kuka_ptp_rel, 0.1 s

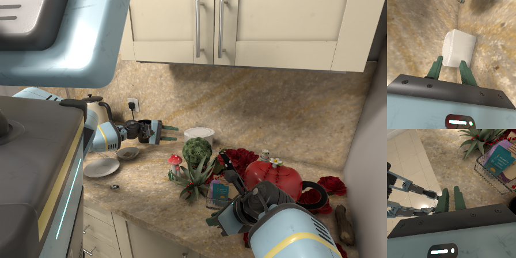R joints 89 11 -89 83 -64 60 -61, 394 119 84, -36 61 -71, 86 51 0, 14. L joints -21 52 40 90 -60 30 -149, 412 658 101, 97 -7 -23, -24 -8 -97, 41. Torso joints 499. Camera 215 -289 555, 27 87 -41, 95 -30 -1

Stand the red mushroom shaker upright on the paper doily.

R: PTP_REL {A1 0.06, A2 0.05, A3 -0.04, A4 0.28, A5 -0.10, A6 -0.12, A7 0.21}
L: PTP_REL {A1 -5.00, A2 1.78, A3 3.08, A4 1.80, A5 -0.21, A6 -0.98, A7 7.15}
L: GRIP(45.3)
